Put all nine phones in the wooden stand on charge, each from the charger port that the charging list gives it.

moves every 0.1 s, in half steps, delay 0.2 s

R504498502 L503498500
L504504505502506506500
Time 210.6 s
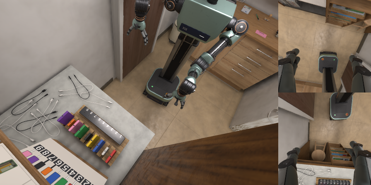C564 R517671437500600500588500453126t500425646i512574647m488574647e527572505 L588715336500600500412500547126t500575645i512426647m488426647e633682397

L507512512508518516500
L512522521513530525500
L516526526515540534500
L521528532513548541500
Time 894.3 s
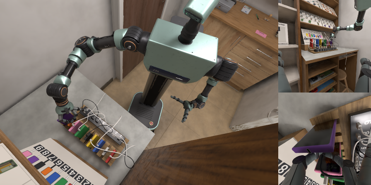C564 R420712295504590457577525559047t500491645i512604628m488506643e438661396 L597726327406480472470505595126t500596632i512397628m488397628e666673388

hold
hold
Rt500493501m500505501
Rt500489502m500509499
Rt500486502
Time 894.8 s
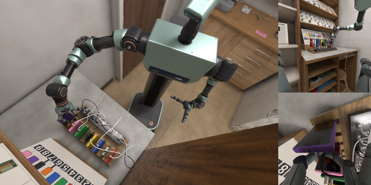C564 R419712295504591458577524559046t500492645i512604628m488507643e438660396 L597726327406480472470505595126t500596632i512397628m488397628e667673388

Rt500491501m500510499
Rt500501500m500511502
Rt500507499m500508503
Rt500508499m500508504
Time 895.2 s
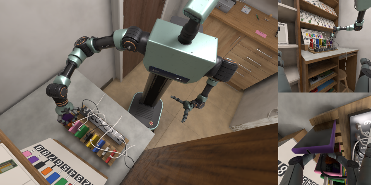C564 R419712295505591458577524559063t500479647i512604628m488516642e438661396 L597726327406480472470505595126t500596632i512397628m488397628e667673388

Rt500505499
Rm500507504
Rm500501502
Rt500502499m500499501
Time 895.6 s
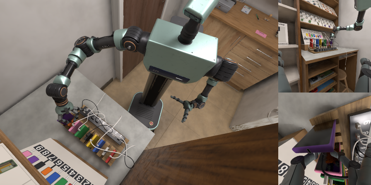C564 R420712295505591458577524559060t500486646i512604628m488522645e438661396 L597726327406480472471505595126t500596632i512397628m488397628e667673388

Rm500496500
Rt500502499m500494498
R500496500m500494497
R493484501503490497500m500495497
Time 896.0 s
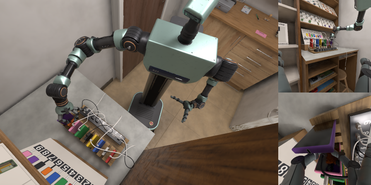C564 R419712295505591458577524559060t500487646i512604628m488525647e438661396 L597726327406480472470505595126t500596632i512397628m488397628e666673388

R485468504509480495500m500499498
R484450508515470493500t500499501m500503501
R491442518519468489500m500504502
R507448549529482494500
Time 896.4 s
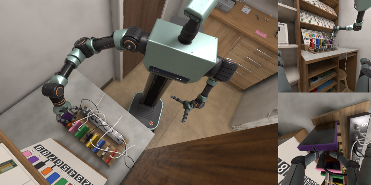C564 R418710296508591460574521564055t500489645i512604628m488519644e437661394 L597726327406480472470505595126t500596632i512397628m488397628e667673388

R520462580538500502500
R530472595543512508500m500501501
R536482600546518514500
R541494596545520517500
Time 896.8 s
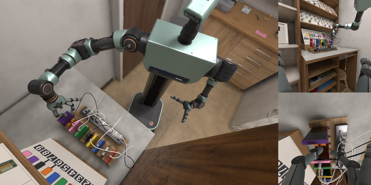C564 R418699306517597483564502577058t500487646i512604628m488522646e435657390 L597726326406480472471505595126t500596632i512397628m488397628e666673388

R545504592544522518500
R551516590541526521500
R553528586535526523500
R558538585530528524500
